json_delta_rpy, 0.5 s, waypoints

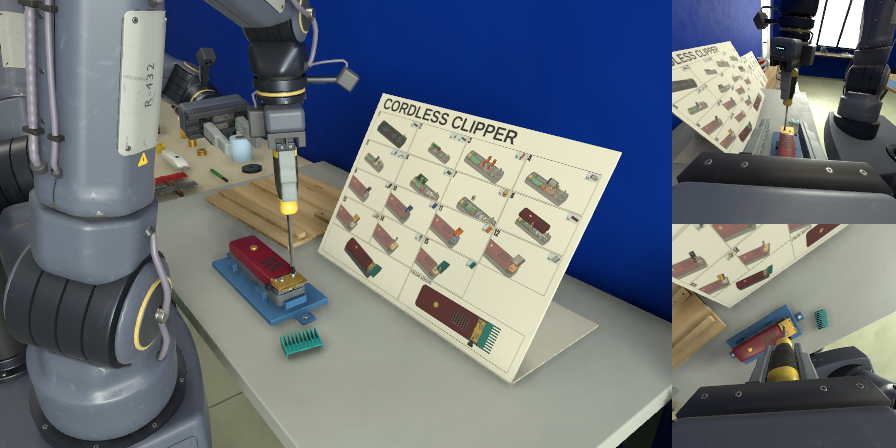R 346 -61 192, 0 -1 -100, -43 -90 1, 29. L 355 103 214, 0 -97 -26, -100 0 0, 42. Base. Camera 17 -665 469, 50 74 -44, 82 -57 -3

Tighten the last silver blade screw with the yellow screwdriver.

{"right": {"position": {"x": -3.7, "y": -2.4, "z": -2.6}, "rotation": {"roll": 0.6, "pitch": -0.2, "yaw": -60.9}, "grip": 0.11}, "left": {"position": {"x": -0.2, "y": -0.1, "z": 0.1}}}
